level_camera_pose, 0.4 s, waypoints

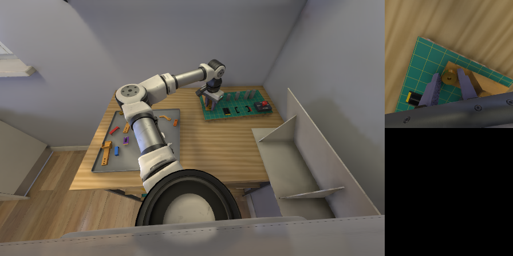R 102 527 530, 0 100 0, -72 0 70, 33. Base. Head -3 54. Camera 570, 0 81 58, 100 0 0
R525632383500600500428500570033 B500500500 E500500

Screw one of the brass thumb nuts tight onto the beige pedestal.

R525631383501600502400501504033
